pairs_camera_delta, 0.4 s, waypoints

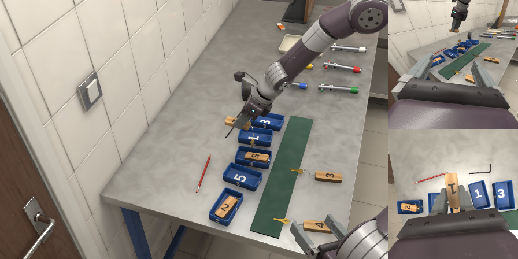R 144 -27 1275, -40 54 74, 39 -63 67, 29. L 288 232 983, -37 -54 76, 92 -8 39, 94. Camera 993, -9 -75 -66

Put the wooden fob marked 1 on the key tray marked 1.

R: position x=+16 y=-60 z=+74 rotation rx=+0.0 ry=-5.2 rz=-3.6 grip=-11 | L: position x=+0 y=+0 z=+0 rotation rx=+0.0 ry=+0.0 rz=+0.0
